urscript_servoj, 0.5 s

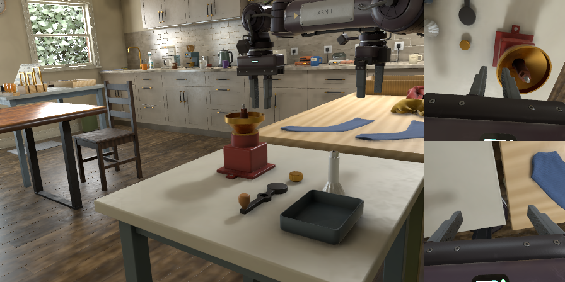R joints -4 -7 -1 107 -31 -104 31, 417 -154 996, 0 0 -100, 0 -100 0, 110. L joints 26 -4 -13 69 17 -96 93, 576 136 991, -1 0 -100, 99 11 0, 24. Torso joints 945. Base. Camera 21 873 1127, 69 -68 -24, -71 -70 -6
servoj([-0.0764, -0.1237, -0.0183, 1.8597, -0.5373, -1.8169, 0.5325]) # right
rq_move(0) # right
servoj([0.4605, -0.0760, -0.2257, 1.2015, 0.3041, -1.6734, 1.6186]) # left
rq_move(199) # left
set_torso([0.945])
set_base([0.000, 0.000, 0.0000])

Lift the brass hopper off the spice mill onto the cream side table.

servoj([-0.0774, -0.1244, -0.0174, 1.8608, -0.5375, -1.8169, 0.5317]) # right
servoj([0.4922, -0.1136, -0.2048, 1.0589, 0.2984, -1.5612, 1.6194]) # left
set_base([0.000, 0.000, 0.0003])
